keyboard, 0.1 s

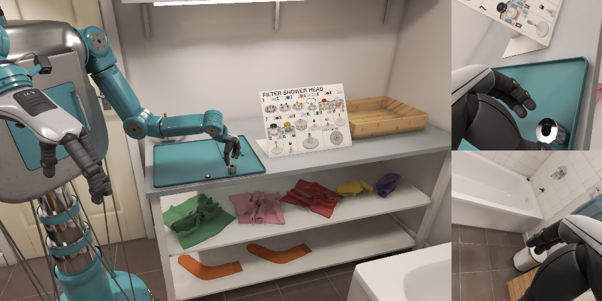R -228 236 363, 0 100 0, 88 0 -48, 96, tips 15 -12 123, 21 106 124, 4 106 125. L 6 588 1035, 0 100 0, -47 0 -88, 44, tips 15 -17 125, 24 -76 126, 7 -77 126. Base. Camera 1465, -1 47 88, 100 3 0

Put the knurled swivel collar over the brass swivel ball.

L> f3 x1
